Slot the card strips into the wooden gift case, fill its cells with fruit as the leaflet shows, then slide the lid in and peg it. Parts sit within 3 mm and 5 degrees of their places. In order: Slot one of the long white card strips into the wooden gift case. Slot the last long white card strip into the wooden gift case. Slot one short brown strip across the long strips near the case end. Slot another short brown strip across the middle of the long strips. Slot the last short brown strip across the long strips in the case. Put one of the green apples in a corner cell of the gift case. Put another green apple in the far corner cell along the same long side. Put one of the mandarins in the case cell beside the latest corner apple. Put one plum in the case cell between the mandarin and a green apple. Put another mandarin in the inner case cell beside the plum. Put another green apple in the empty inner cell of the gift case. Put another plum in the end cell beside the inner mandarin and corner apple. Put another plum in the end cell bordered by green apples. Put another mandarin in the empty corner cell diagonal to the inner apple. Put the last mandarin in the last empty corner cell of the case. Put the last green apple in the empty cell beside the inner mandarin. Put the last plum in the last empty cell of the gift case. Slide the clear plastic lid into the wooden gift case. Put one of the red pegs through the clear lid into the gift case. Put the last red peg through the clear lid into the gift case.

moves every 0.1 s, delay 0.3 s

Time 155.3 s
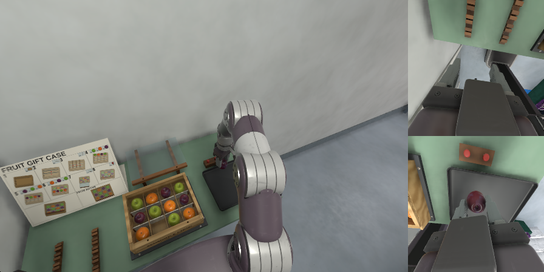C547 R519694385501600501572499569044e523581341 L375685256501600500592499540070e399562249

R461500460
R461500460
R461500460
R461500461
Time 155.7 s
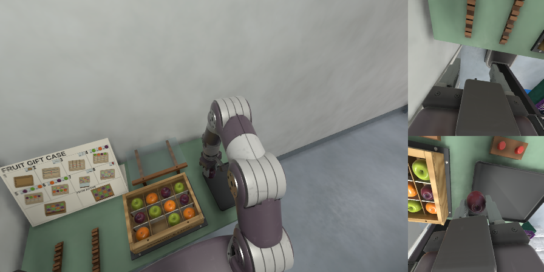C547 R503693369501600501572499569044e513575334 L375685256501600500592499540070e400562249

R462500461
R462500461
R461500462
R461500462
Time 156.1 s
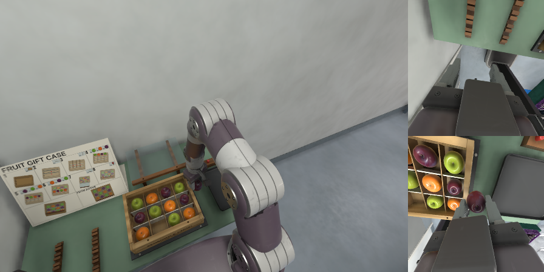C547 R486693353501600501572498569044e501572326 L375685257501600500592499540070e400562249

R462500461499500501500
R462500461
R462501461
R462500463
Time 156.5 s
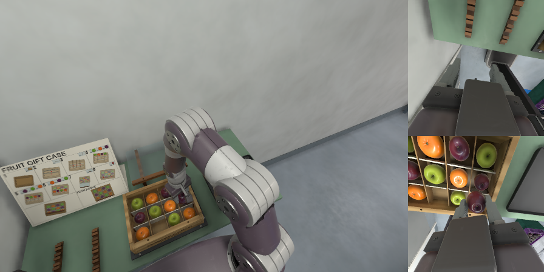C547 R470694338501600501572498569044e490572317 L375685257501600500592499540070e400562250

R469500469
R478500477
R489499488
R496499495
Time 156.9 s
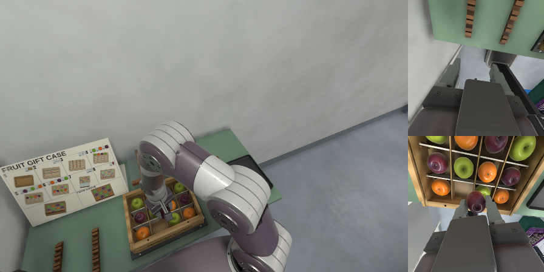C547 R454694322501600501573498569044e479573306 L375685257501600500592499540070e400562250

hold
hold
R501512500
R501525500
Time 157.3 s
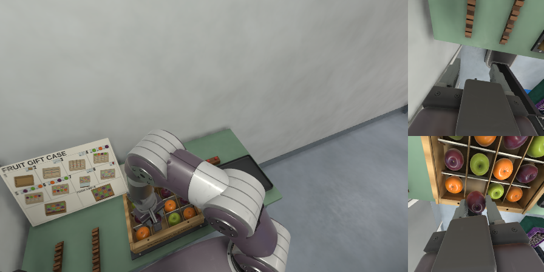C547 R448694316501600501573499569044e476574302 L376685257501600500592499540070e400562250

R501535500
R501537500
R502529499
R502519499500500501500
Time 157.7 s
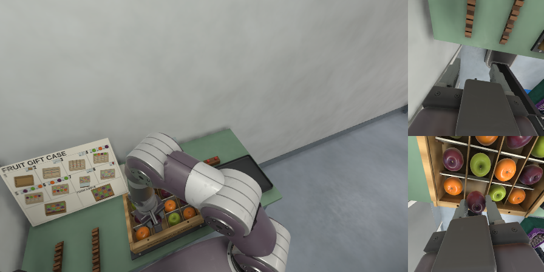C547 R448699316501600500572499569044e474578303 L375685257501600500592499540070e400562250

R501509499
R501504500500500501503
hold
R501499500500500500500
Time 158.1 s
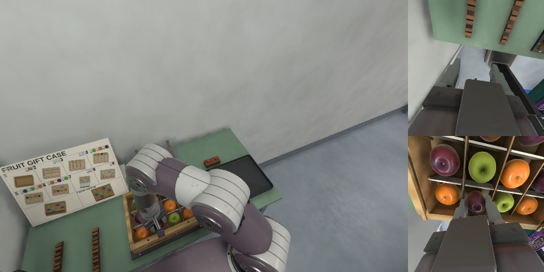C547 R448712316500600500572500569044e470588305 L376685257501600500592499540070e400562250

hold
R501499499500500500503
hold
R501497499
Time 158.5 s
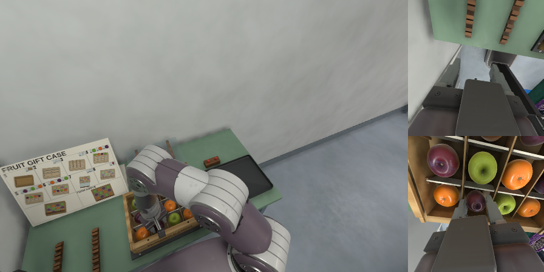C547 R448713316500600500572500569047e470589306 L376685257501600500592499540070e400562250

R501487500
R501475501
R501466507500496500500
R501465515500490500500
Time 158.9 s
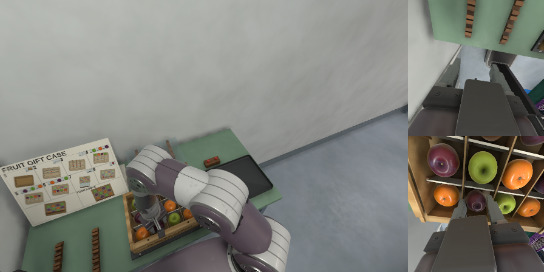C547 R448713316500600500572500569050e470589306 L376685257501600500592499540070e400562250

R500475523500485500500
R499488528500483500497
R499494531500482499500
R500495531501482500500
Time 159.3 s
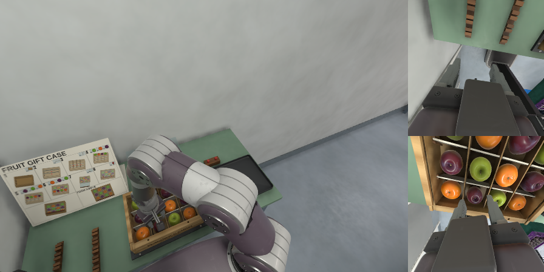C547 R448700319500600500568500573050e474579305 L376685257501600500592499540070e400562250

R500494531501482500500
R500494531501481500500
R499494530500482500500
R499495530500482500497
